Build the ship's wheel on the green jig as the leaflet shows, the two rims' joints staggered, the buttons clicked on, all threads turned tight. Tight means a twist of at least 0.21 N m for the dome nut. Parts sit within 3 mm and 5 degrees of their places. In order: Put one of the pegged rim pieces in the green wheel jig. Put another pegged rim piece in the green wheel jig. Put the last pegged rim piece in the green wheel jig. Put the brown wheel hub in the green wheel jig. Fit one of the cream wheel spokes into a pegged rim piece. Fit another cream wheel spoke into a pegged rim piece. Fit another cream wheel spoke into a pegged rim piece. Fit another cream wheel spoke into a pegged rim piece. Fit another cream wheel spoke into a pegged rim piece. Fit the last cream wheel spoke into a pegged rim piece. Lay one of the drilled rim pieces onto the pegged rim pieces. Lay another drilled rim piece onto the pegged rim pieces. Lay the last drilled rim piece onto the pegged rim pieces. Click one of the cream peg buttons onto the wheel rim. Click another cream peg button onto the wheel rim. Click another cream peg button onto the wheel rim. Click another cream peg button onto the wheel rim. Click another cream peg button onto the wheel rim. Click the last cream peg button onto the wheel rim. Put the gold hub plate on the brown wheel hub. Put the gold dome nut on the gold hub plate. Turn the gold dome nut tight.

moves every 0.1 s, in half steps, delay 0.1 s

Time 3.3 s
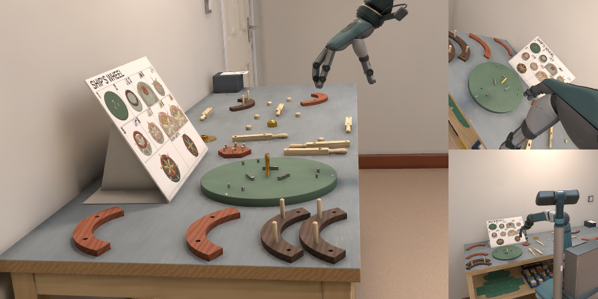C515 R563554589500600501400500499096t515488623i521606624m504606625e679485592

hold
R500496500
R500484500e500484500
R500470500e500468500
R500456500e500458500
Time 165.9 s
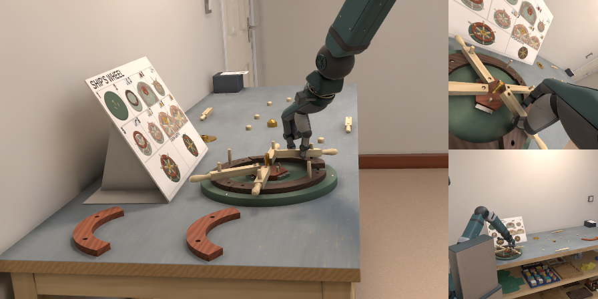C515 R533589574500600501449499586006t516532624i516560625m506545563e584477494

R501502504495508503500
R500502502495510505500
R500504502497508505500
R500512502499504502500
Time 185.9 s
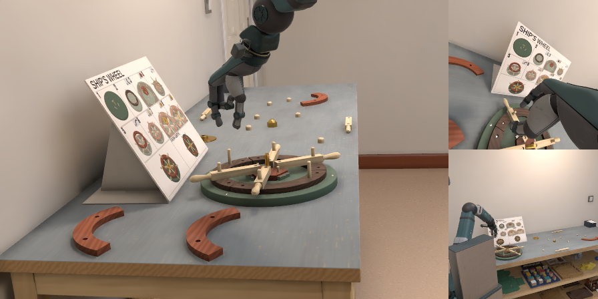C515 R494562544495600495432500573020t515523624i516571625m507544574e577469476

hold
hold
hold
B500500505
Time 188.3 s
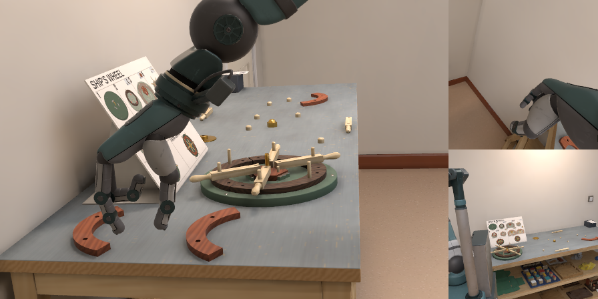C515 R469561407501600491400500497020t515523624i516571625m507544574e575469428

R500500500 B500500548
R500500500 B500500540
B500500530
R500500502 B500500521
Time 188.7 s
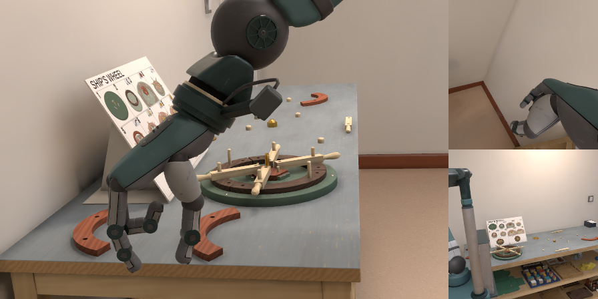C515 R477562385502600492402500482020t515523624i516571625m507544574e578469420

B500500511
R499500502 B498500503
B493500499
B485500499
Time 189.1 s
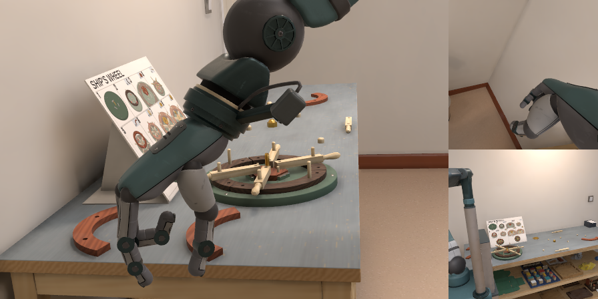C515 R479562379502600492402500478020t515523624i516571625m507544574e580469419

B476500500
B468500500
B461500500
B454500500
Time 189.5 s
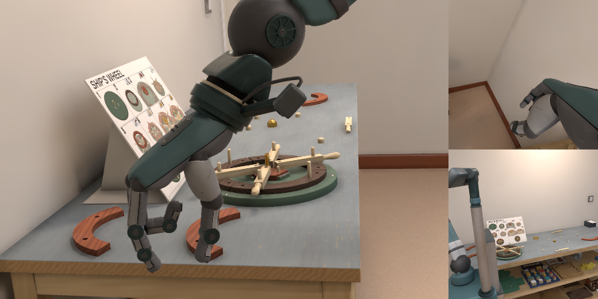C515 R481562388502600492402500479020t515523624i516571625m507544574e581469428

B448500501
B442500501
B438500501
B433500500
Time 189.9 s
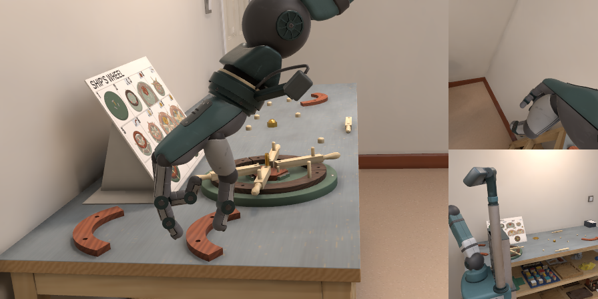C515 R486562409502600492402500478020t515523624i516571625m507544574e586469449

B430500500
B428500500
B427500501
B427500501
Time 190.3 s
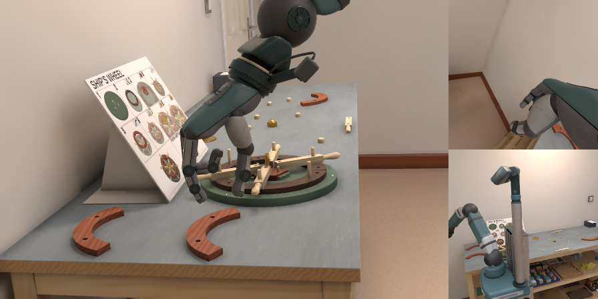C515 R492562438502600492402500478020t515523624i516571625m507544574e592469477

B428500501
B430500500
B432500500
B435500500
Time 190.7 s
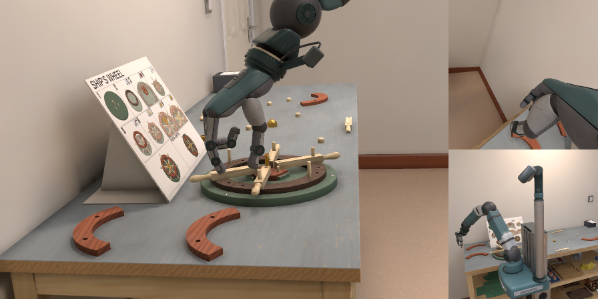C515 R498562467502600492402500478020t515523624i516571625m507544574e598469507

B440500501
B445500501
R500500498 B451500500
B458500500
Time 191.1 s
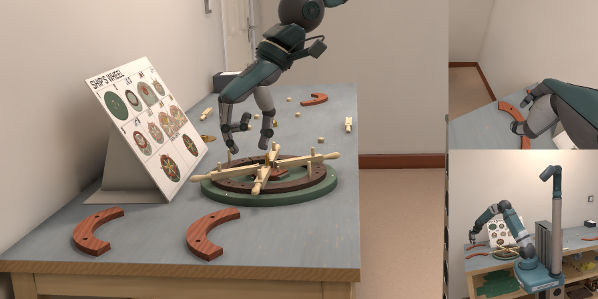C515 R503562492502600492402500478020t515523624i516571625m507544574e603469532

B465500500
B473500500
B480500500
B489500500
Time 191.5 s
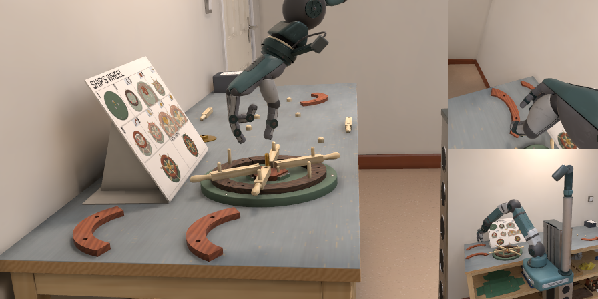C515 R507561508502600492402500478020t515523624i516571625m507544574e607469548

hold
hold
B500500500
B496500500
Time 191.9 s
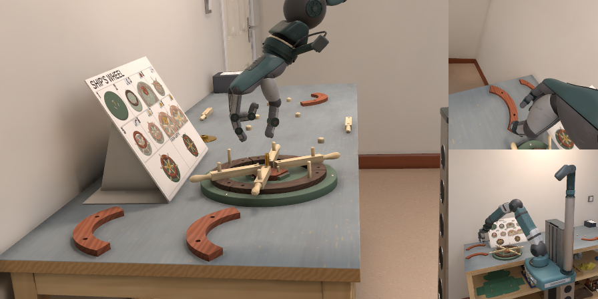C515 R507562510502600492402500478020t515523624i516571625m507544574e607469550

B490500500
B482500500
B474500500
B466500500
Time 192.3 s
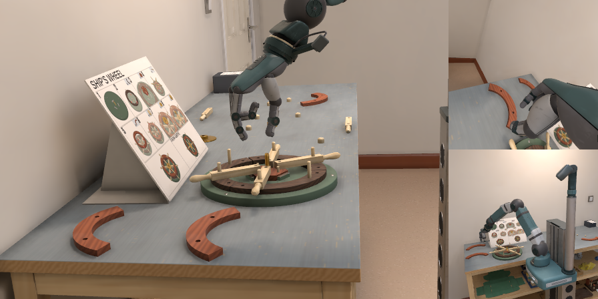C515 R508562514502600492402501478020t515523624i516571625m507544574e608469554

B459500500
B452500500
B445500500
B440500500
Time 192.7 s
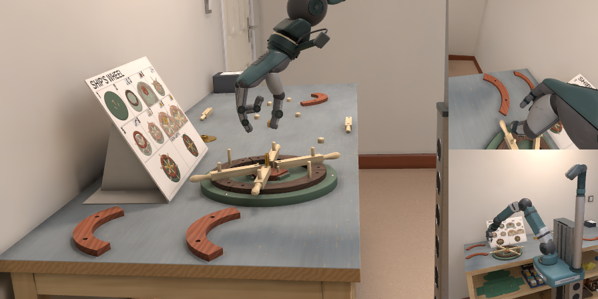C515 R511562530502600492402501478020t515523624i516571625m507544574e611469570

B436500500
B433500500
B429500500
B428500500
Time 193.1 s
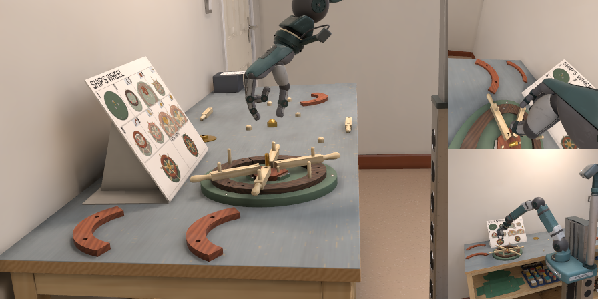C515 R517562556502600492402500478020t515523624i516571625m507544574e617469597

B427500500
B427500500
B428500500
B430500500
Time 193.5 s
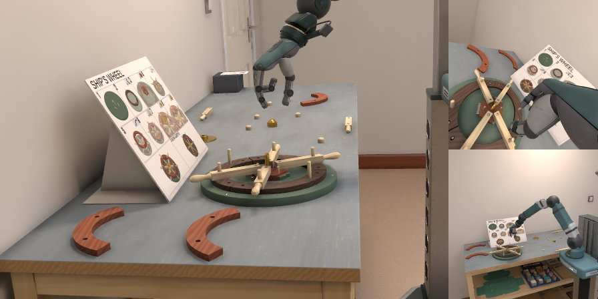C515 R523562587502600492402500478020t515523624i516571625m507544574e623469627

B433500499
B437500499
B441500500
B447500500
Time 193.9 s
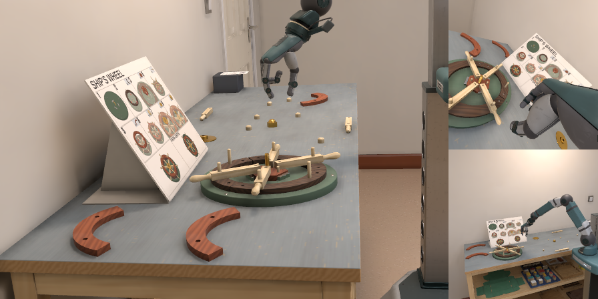C515 R529561615502600492402500478020t515523624i516571625m507544574e629469655

B453500500
B460500500
B467500500
B475500500
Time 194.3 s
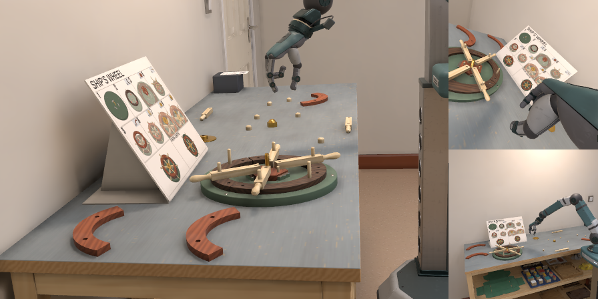C515 R533562635502600492402500478020t515523624i516571625m507544574e633469675

B483500500
B491500500
B498500497
B502500491
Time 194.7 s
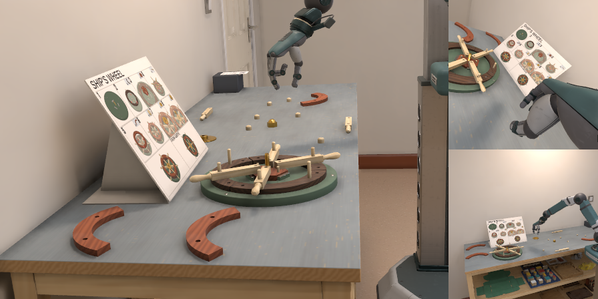C515 R534561643502600492402500478020t515523624i516571625m507544574e635469683

B504500481
B504500471
R499500502 B505500461
B507500453
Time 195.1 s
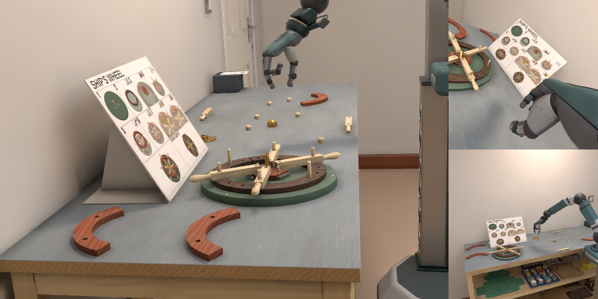C515 R531562649502600492401500483020t515523624i516571625m507544574e633469684

B509500445
B509500438
B510499432
R500500502 B511499427
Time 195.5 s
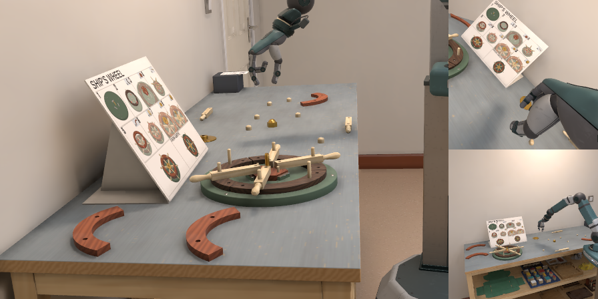C515 R522562670501600492400500499020t515523624i516571625m507544574e628469689

B512499423
R500500500 B512499420
B512499418
B512499416
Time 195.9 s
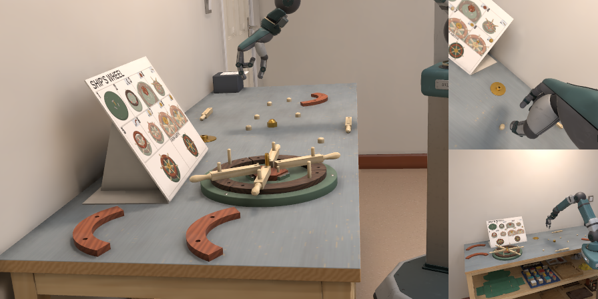C515 R515562702499600492402500521020t515523624i516571625m507544574e623469697

R500500502 B512499416
B512499417
B512499420
B512499424
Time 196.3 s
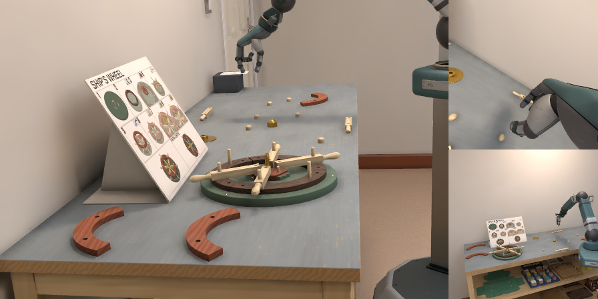C515 R516562739497600492410500544020t515523624i516571625m507544574e619469707

B511499429
R500500500 B510499435
B509499442
B508499449
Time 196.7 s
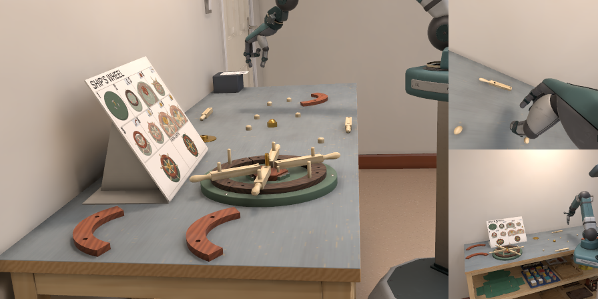C515 R524562769495600493422500562020t515523624i516571625m507544574e618469716

R500500498 B506500456
B505500465
R500498500 B504500475
B502500484
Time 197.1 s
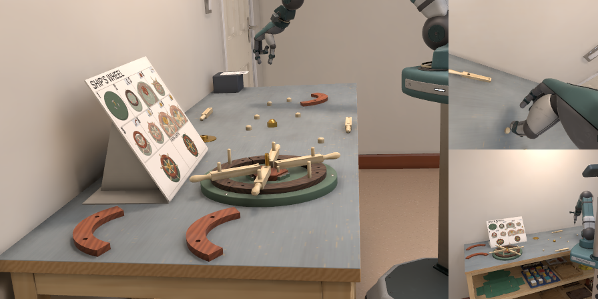C515 R532562787494600494431501572020t515523624i516571625m507544574e618469722

R498500499
hold
hold
hold
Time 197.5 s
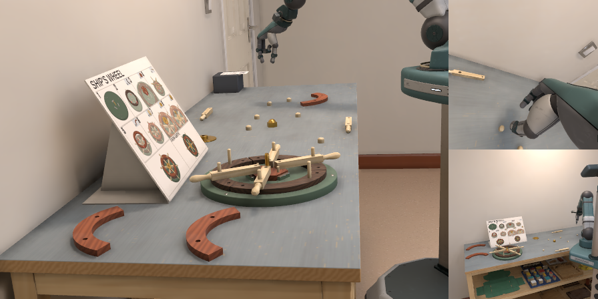C515 R534562790494600494433500574020t515523624i516571625m507544574e618469723

hold
R468516489500494500500i499501500
R435532479500490500500
R415544474500488500500
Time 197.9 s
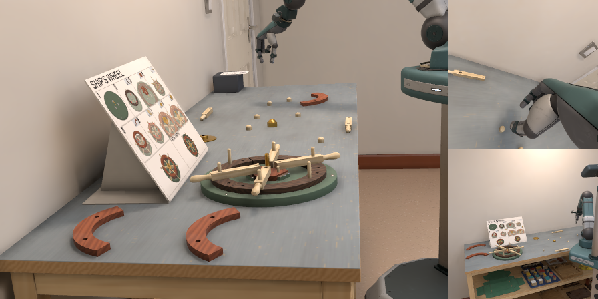C515 R531562790494600494432500573020t515523624i515571625m507544574e617470724

R412544471500486500500
R410544469500486502500
R410546469500488502500
R410546469500488502500
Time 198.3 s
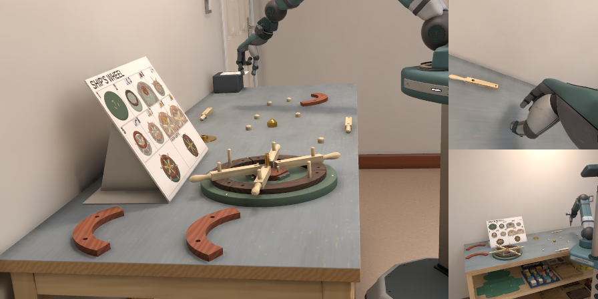C515 R513572784495600493425501566020t515523624i515571625m507544574e604479726

R410544469500488502500
R407544468500488502500
R410546469500490502500
R419540473500490502500
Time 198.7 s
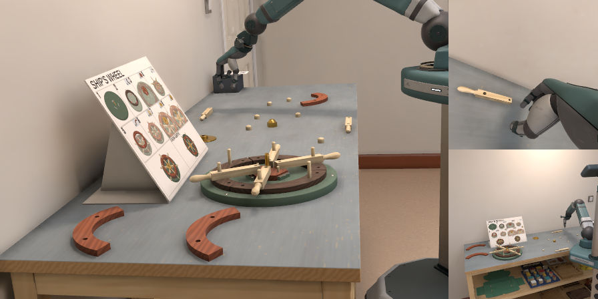C515 R494581778495600493419501559020t515523624i515571625m507544574e592493727

R432534476500492502500
R452524483
R468516487500498502500
R482508492500498500500
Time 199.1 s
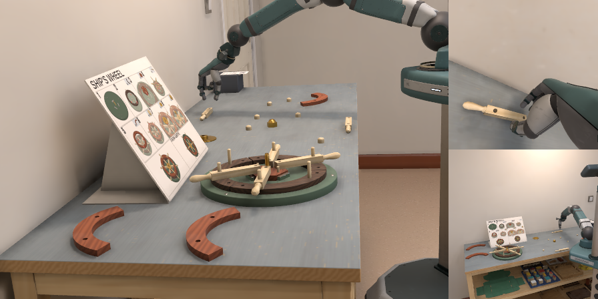C515 R480589773495600493416500555020t515523624i515571625m507544574e583507727

R489504497
R493502498
hold
hold
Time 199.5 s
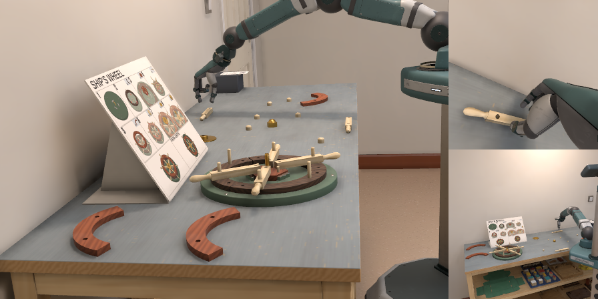C515 R477590772496600492416500554020t515523624i515571625m507544574e581511727

hold
R500522502
R499544502
R498546500
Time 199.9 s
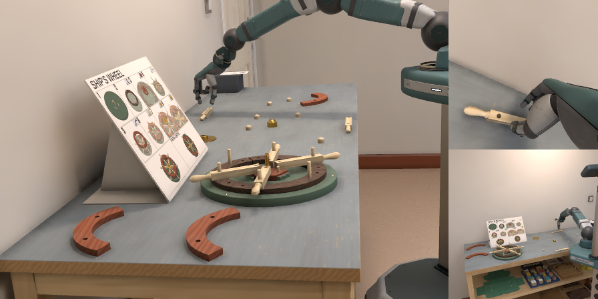C515 R477593772496600492416501554020t515523624i515571625m507544574e581511727

R498532500
R500520500
R500514500
R500510500
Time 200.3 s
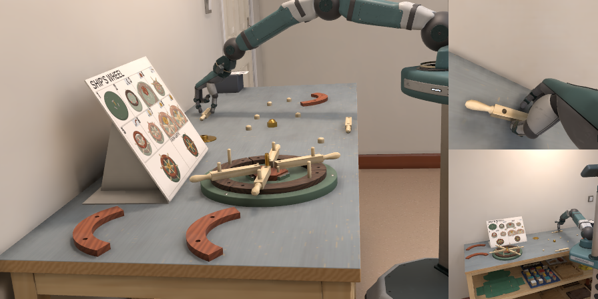C515 R477600772496600492416500554020t515523624i515571625m507544574e580516728

hold
R500502500
hold
hold
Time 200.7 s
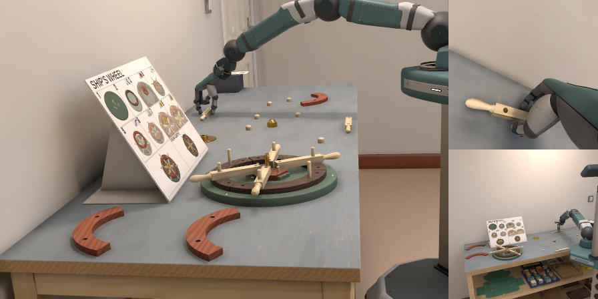C515 R477601772496600492416500554020t515523624i515571625m507544574e580517728

hold
Rt500504500i500494500
hold
Ri500494500
Rt500503501i501494500
Rt500503501i501494500
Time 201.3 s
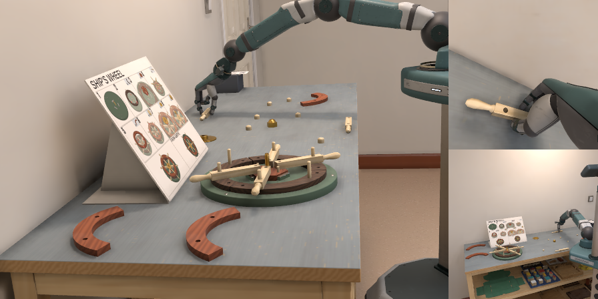C515 R477601772496600492416500554014t515526624i515566626m507544574e580517728

Rt500504500i501494500
Rt500506500i500494500
Rt500504499i500496499
Rt501510497i502491496m500500498
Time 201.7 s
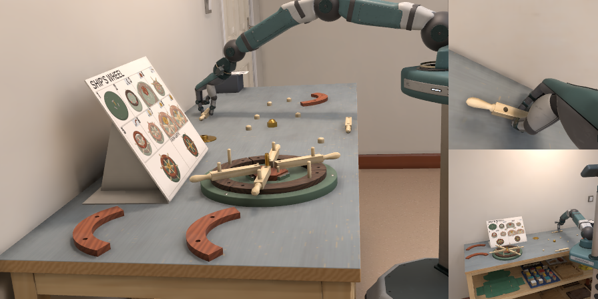C515 R477601772496600492416500554009t515529625i516561626m507544574e580517728

Rt502516495i503485494m500500497
R500480500t502517495i503484494
R500444500t501517495m500500497
R501412496m500500497
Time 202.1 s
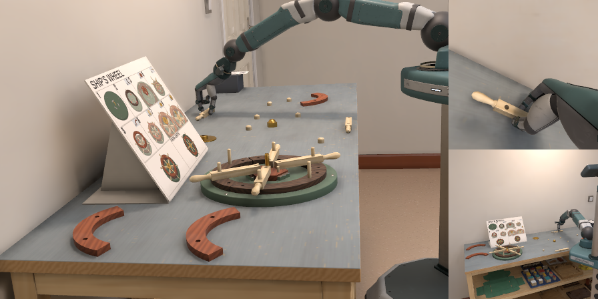C515 R477599772496600492416500554006t516531624i516559625m507544572e580516728

R504396491m500500497
R507404471500496500500i502484494m500500497
R514424441500492500500
R519454413500490498500m500500497
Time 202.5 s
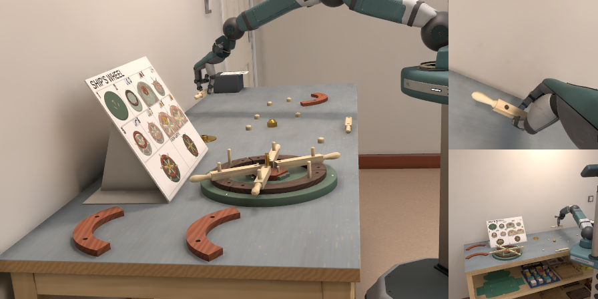C515 R477580770495600492415500553006t515531624i516559625m507544568e583504725

R524478399500488498500
R524494393500486498500m500500497
R524500391500486500500
R524500391500486500500m500501497
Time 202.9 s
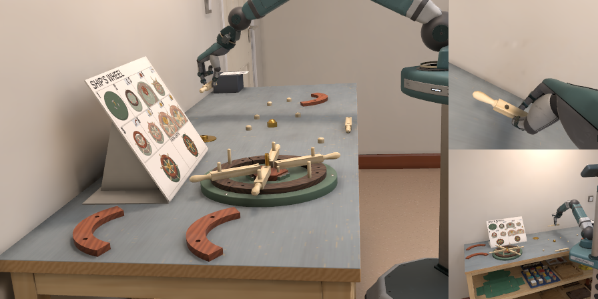C515 R482574750496600492411500545006t515531624i516559625m507544565e589490716

R524500391500486498500
R524500391500484498500
R523500389500484500500
R525500388500484500500
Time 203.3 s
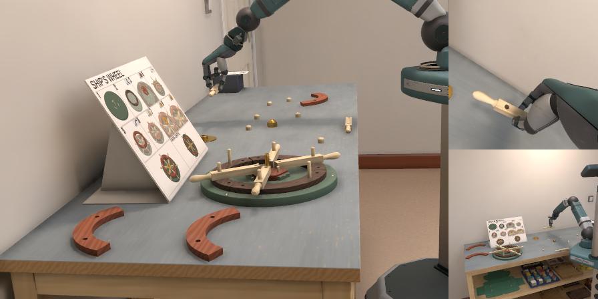C515 R488574728497600492406500535006t515531624i516559625m507545563e594481707

R526500390500484498500
R524500391500482498500
R523500389500482498500
R523500389498482500500
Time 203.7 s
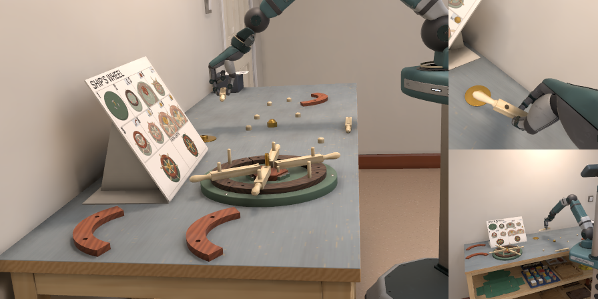C515 R493574705498600491403500523006t515531624i516559625m507545563e598476698

R525498388498482500500
R525500388500480500500
R525500388500480498500
R525500388500480498500
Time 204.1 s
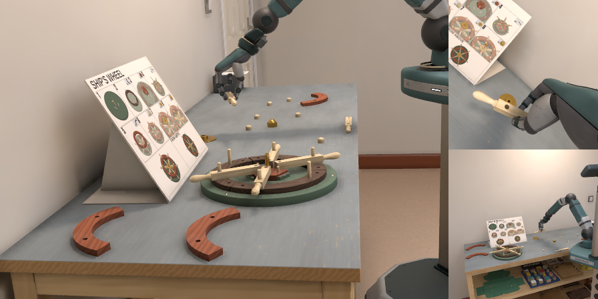C515 R498574682499600491400500509006t515531624i516559625m507545563e601473691

R525500388498480500500
R525500388498480500500
R525498388500480500500
R525498388500480500500
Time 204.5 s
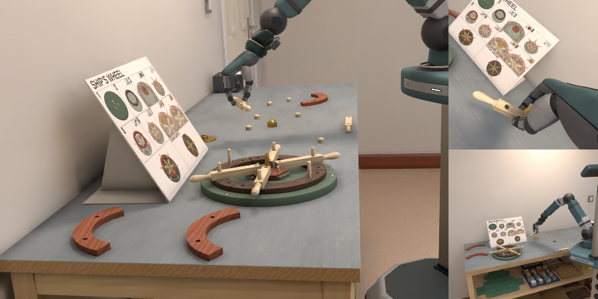C515 R504574660501600491400500495006t515531624i516559625m507545563e603472683

R525500388498480500500
R527500388498480499500
R528500390500480498500
R528500390500480500500
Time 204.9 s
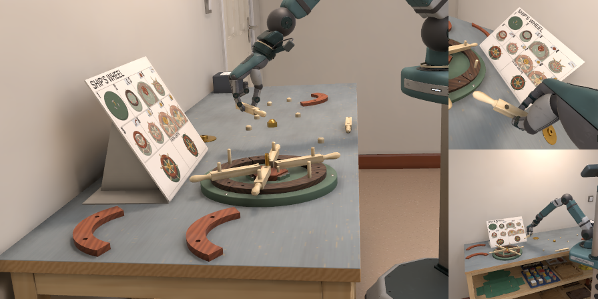C515 R509574637502600491402500480006t515531624i516559625m507545563e604472675

R526500390498480500500
R525500388498482500500
R527500388498482500500
R528500390500482500500
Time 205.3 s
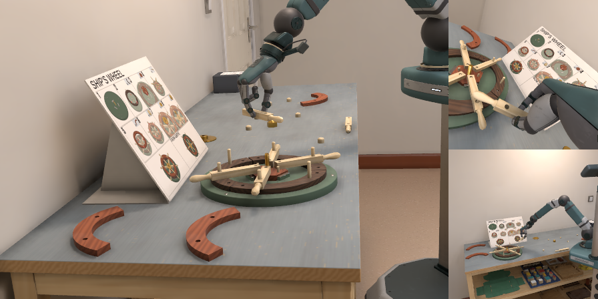C515 R514574615504600491406500466006t515531624i516559625m507545563e605475667

R528498390500482500500
R528500390500482500500
R528500390498484500500
R528500390498484500500
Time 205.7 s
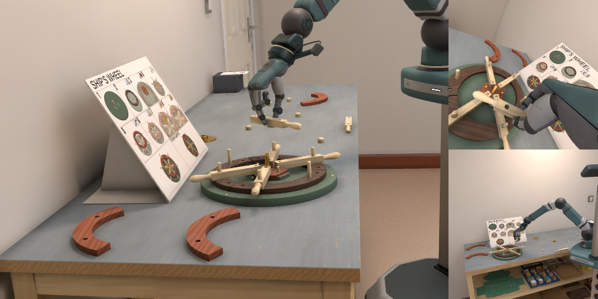C515 R520574592505600492411501454006t515531624i516559625m507545563e604479657

R528498392498484500500
R528500392500484500500
R526500392500486500500
R522510408498488500500
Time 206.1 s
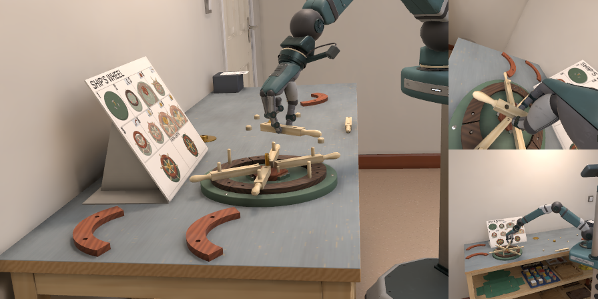C515 R525574569506599492418501443006t515531624i516559625m507545563e604487647

R517524436498492500500
R512532464
R505528486
R501518496
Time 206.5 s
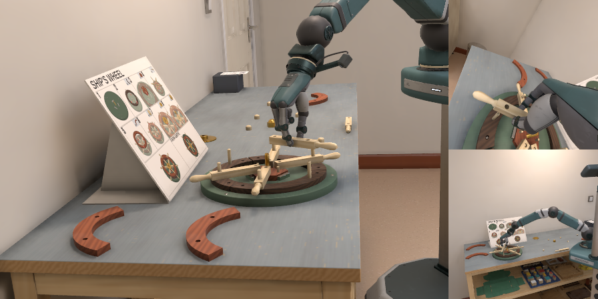C515 R529578555507599492421501438006t515531624i516559625m507545563e603496639

R500510500
R500506500
hold
hold
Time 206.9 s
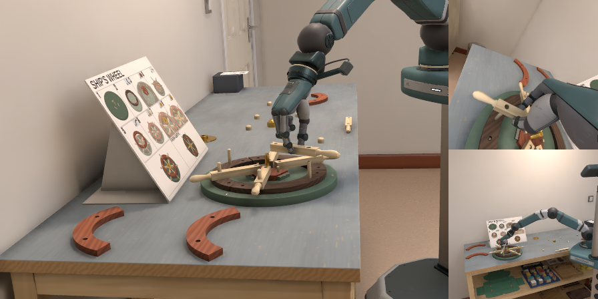C515 R529581554507599492421501438006t515531624i516559625m507545563e603497639

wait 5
R500500502500502498500
R501502504497506497500
R500504506495508495500
R500506506495508497500
